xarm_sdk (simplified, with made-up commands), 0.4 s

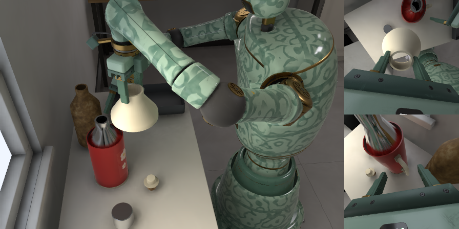R 597 46 912, 38 59 -71, 84 -54 0, 78. L 516 247 1163, -1 1 -100, -48 -88 0, 56. Base. Camera 441 942 1688, -3 -75 -66, -100 4 0
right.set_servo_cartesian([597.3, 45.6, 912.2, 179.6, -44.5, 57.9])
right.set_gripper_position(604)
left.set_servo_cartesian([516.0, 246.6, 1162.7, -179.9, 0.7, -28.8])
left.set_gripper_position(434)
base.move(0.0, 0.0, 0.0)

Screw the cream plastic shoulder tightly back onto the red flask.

right.set_servo_cartesian([596.6, 24.8, 881.3, 179.9, -43.8, 57.7])
left.set_servo_cartesian([516.0, 246.6, 1163.0, -179.9, 0.7, -28.8])
left.set_gripper_position(357)
base.move(0.0, 0.2, 0.0)
